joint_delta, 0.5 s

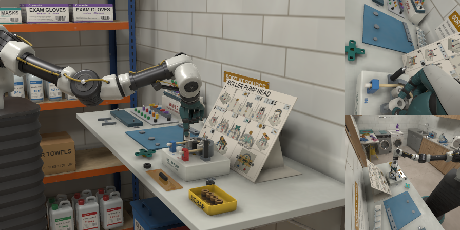R joints 49 53 50 70 -98 -70, 465 -592 138, 0 0 -100, 71 70 1, 7, tips 15 30 124, 16 61 125, 7 44 63, -10 42 56, -22 42 51. Torso joints 433. Base. Camera -451 -1739 554, 58 78 -24, 80 -60 0

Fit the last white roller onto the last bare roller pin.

R498498498496504497493t502514496i502489496m500500500r500500500l501499501 B500500500
